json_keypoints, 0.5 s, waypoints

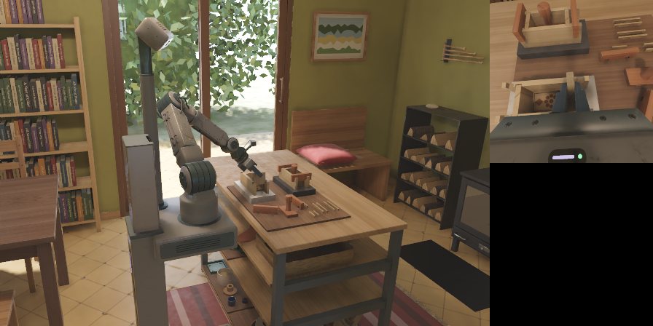R 446 377 137, 69 1 -72, 1 -100 0, 11. Base. Camera -319 -1431 863, 34 88 -32, 94 -35 1
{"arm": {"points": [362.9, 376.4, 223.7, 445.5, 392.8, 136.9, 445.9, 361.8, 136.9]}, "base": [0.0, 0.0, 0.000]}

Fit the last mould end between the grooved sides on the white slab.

{"arm": {"points": [362.7, 376.5, 209.5, 445.7, 387.3, 122.9, 445.8, 367.3, 122.8]}, "base": [0.3, 0.0, 0.000]}
